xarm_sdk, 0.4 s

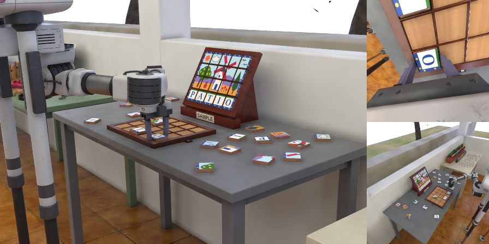R 587 -52 33, 1 0 -100, 100 0 1, 62. Base. Camera -317 -1448 512, 57 78 -25, 80 -60 -3
arm.set_servo_cartesian([586.6, -52.1, 32.8, 179.5, -0.1, 90.1])
arm.set_gripper_position(480)
base.move(0.0, 0.0, 0.0)

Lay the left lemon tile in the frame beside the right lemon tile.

arm.set_servo_cartesian([583.7, -70.7, 54.5, 179.5, -0.2, 93.0])
arm.set_gripper_position(504)
